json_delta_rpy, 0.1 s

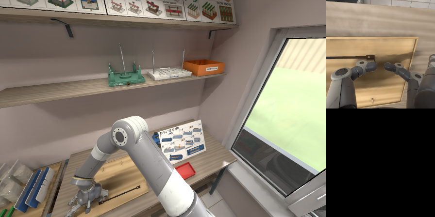R 398 456 47, -1 13 -99, -8 99 13, 16, tips 0 -21 158, 30 125 157, 0 18 160, -30 125 157. Base. Camera 26 132 885, 81 -25 -53, -29 -96 0

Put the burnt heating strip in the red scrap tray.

{"arm": {"position": {"x": -1.0, "y": -3.3, "z": -3.1}}}
